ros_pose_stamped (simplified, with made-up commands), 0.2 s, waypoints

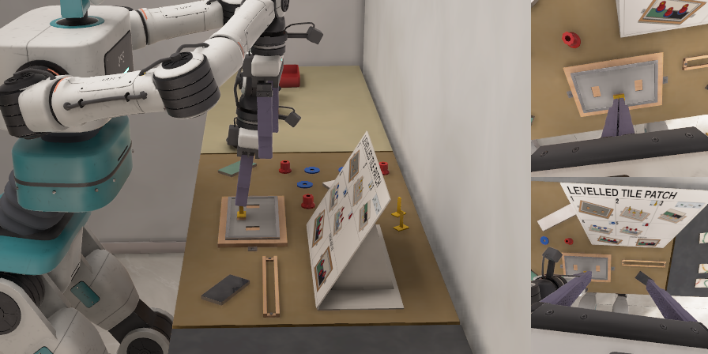R 436 -63 249, 0 0 -100, 0 -100 0, 128. L 363 89 54, -14 -3 -99, 10 -99 2, 1. Base. Camera 578 -1612 822, -9 92 -39, 100 9 -1
right_pose: {position: {x: 0.4359, y: -0.0626, z: 0.2492}, orientation: {x: -1.000, y: 0.000, z: 0.000, w: 0.000}}
right_gripper: {position: 0.1280}
left_pose: {position: {x: 0.3626, y: 0.0892, z: 0.0543}, orientation: {x: 0.996, y: 0.049, z: -0.071, w: 0.013}}
left_gripper: {position: 0.0009}
base: {forward: 0.0000, left: 0.0000, turn_left: 0.000}

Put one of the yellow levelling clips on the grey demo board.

right_pose: {position: {x: 0.4359, y: -0.0624, z: 0.2493}, orientation: {x: -1.000, y: 0.000, z: 0.000, w: 0.000}}
left_pose: {position: {x: 0.3624, y: 0.0895, z: 0.0493}, orientation: {x: 0.997, y: 0.048, z: -0.062, w: 0.023}}
left_gripper: {position: 0.0000}
base: {forward: -0.0002, left: 0.0000, turn_left: 0.000}
